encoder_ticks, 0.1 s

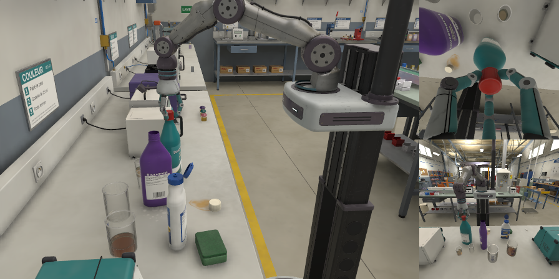R joints 15 60 68 52 98, 513 -116 1154, 1 0 -100, -38 -93 0, 28, tips 0 -19 121, 19 11 122, -17 10 121. Torso joints 921. Camera 459 938 1504, -8 -92 -39, -100 8 1
2213,2728,2826,2635,3160,28,0,-19,121,19,11,122,-17,10,121,921

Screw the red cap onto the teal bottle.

2213,2769,2804,2625,3406,13,1,7,106,-15,-10,95,15,-9,96,920
